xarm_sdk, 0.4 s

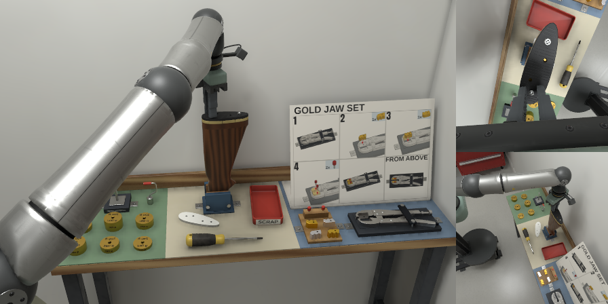R 636 -341 309, 0 0 -100, -93 -35 0, 15. Camera -435 -286 821, 86 -8 -51, -10 -100 -1
arm.set_servo_cartesian([635.7, -340.6, 309.1, 180.0, -0.2, -69.2])
arm.set_gripper_position(115)

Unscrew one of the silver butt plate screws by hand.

arm.set_servo_cartesian([636.2, -340.0, 309.7, 180.0, -0.2, -124.0])
